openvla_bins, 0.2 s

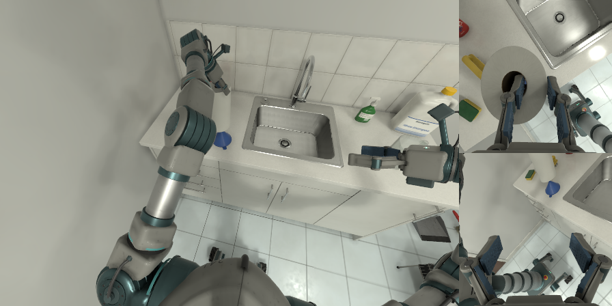R 301 3 413, -66 -12 74, 75 -19 63, 96. L -27 -267 722, 38 29 88, 65 59 -47, 33. Base. Camera 755, 0 -60 -80

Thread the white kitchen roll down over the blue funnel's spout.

128 128 128 128 128 128 255 128 138 142 128 129 128 66 128 128 128
